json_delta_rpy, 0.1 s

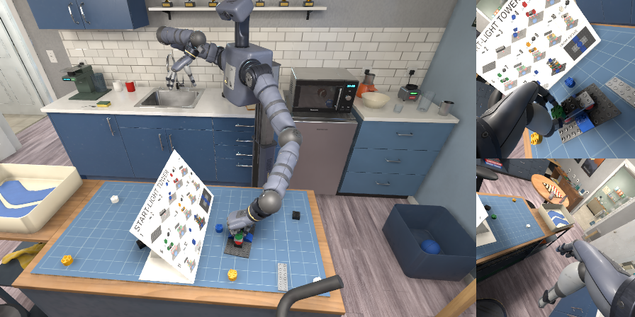R 373 10 447, 0 0 -100, 100 0 0, 96, tips 15 -12 123, 21 106 124, 4 106 125, -13 107 122, -28 104 102. L 368 652 85, 0 0 -100, -80 60 0, 14, tips 14 -27 124, 15 -66 125, 7 -45 63, -10 -43 56, -22 -42 51. Base. Camera 599 1169 819, -33 -75 -57, -91 41 -1

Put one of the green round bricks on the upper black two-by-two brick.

{"left": {"grip": 0.00}}
